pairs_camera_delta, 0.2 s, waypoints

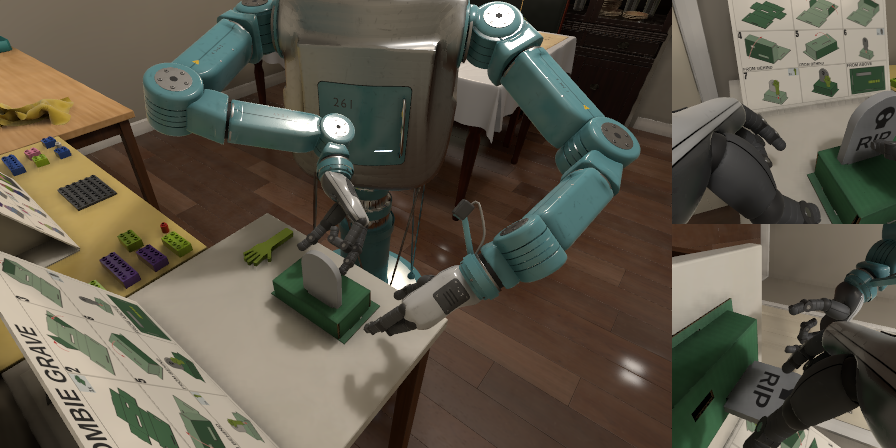R -18 53 685, -51 85 -12, 77 39 -51, 53, tips 15 -2 125, 15 90 127, 6 44 74. L 77 133 618, -51 32 80, 63 -49 60, 44, tips 15 -6 124, 15 -87 125, 6 -44 74. Base. Camera 1337, -1 -78 -62

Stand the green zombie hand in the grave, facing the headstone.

R: position x=-13 y=-7 z=+12 rotation rx=+7.7 ry=+4.0 rz=-5.1 grip=-6 thumb thumb_x=+0 thumb_y=+4 thumb_z=-1 index index_x=+0 index_y=-5 index_z=-1 middle middle_x=+0 middle_y=+0 middle_z=+0 | L: position x=+0 y=+0 z=+0 grip=+1 thumb thumb_x=+0 thumb_y=+0 thumb_z=+0 index index_x=+0 index_y=+0 index_z=+0 middle middle_x=+0 middle_y=+0 middle_z=+0 | base forward=+0 left=+0 turn_left=+0.0
